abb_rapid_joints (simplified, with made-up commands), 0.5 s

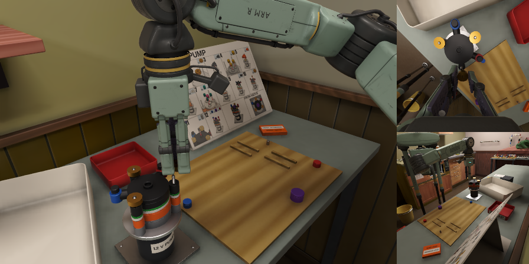R joints 21 105 -70 110 -68 103 -160, 568 254 985, 0 -1 -100, 96 -29 0, 22. Torso joints 610. Base. Camera 200 349 1237, 83 -31 -47, -36 -93 -2
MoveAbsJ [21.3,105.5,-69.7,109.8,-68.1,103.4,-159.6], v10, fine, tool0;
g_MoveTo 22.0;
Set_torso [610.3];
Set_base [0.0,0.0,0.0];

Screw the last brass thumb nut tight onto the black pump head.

MoveAbsJ [20.2,105.1,-69.9,109.3,-68.6,103.0,-160.8], v20, fine, tool0;
g_MoveTo 13.5;
